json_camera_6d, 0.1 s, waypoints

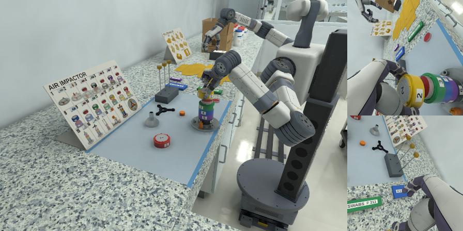R 239 -422 1359, 1 87 50, -93 19 -32, 63, tips 15 8 124, 24 86 125, 6 86 125, -10 40 66, -22 39 59. L 147 -107 972, -41 70 58, -16 57 -80, 67, tips 15 -6 125, 23 -88 126, 6 -88 125, -10 -43 56, -22 -42 51. Base. Camera 567, 0 -87 -49
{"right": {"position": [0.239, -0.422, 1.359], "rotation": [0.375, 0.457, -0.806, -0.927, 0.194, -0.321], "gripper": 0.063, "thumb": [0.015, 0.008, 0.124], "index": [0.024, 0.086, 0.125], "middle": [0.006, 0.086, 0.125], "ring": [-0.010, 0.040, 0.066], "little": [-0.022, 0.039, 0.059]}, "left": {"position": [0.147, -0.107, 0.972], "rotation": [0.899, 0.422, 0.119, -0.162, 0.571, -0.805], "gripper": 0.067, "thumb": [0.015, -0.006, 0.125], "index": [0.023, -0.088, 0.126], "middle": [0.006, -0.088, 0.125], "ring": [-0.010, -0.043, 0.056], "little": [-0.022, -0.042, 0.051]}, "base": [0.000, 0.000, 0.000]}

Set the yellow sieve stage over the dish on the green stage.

{"right": {"position": [0.239, -0.420, 1.359], "rotation": [0.384, 0.454, -0.804, -0.923, 0.194, -0.332], "gripper": 0.063, "thumb": [0.015, 0.007, 0.124], "index": [0.024, 0.086, 0.125], "middle": [0.006, 0.087, 0.125], "ring": [-0.010, 0.040, 0.066], "little": [-0.022, 0.039, 0.059]}, "left": {"position": [0.158, -0.103, 0.981], "rotation": [0.892, 0.450, 0.054, -0.237, 0.565, -0.790], "gripper": 0.053, "thumb": [0.015, -0.023, 0.124], "index": [0.023, -0.082, 0.126], "middle": [0.006, -0.077, 0.124], "ring": [-0.010, -0.044, 0.055], "little": [-0.022, -0.042, 0.050]}, "base": [0.000, 0.000, 0.000]}
